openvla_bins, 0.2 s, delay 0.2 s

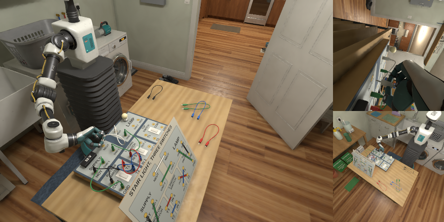R -311 154 928, 86 43 26, 18 -74 65, 1, tips 16 35 106, 19 57 108, 6 45 62, -10 43 55, -22 42 51. Base. Camera 830, 3 -74 -67

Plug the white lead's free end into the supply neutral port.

128 128 128 128 128 128 1 128 129 128 128 127 127 128 128 128 128 128 128 128 128 128 128 128 128
